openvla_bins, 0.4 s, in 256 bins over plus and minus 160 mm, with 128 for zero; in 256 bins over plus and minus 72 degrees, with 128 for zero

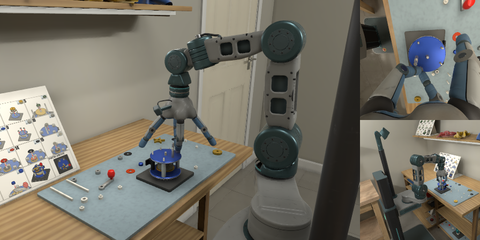R -6 78 988, -3 95 32, -12 -32 94, 0, tips 0 -8 157, 111 0 148, 0 9 157, -112 0 148. Base. Camera 507, 2 -95 -32

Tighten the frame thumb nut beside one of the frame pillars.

128 128 128 131 43 99 16 128 124 129 131 128 125 128 131 129 125 128 125 128 128 128
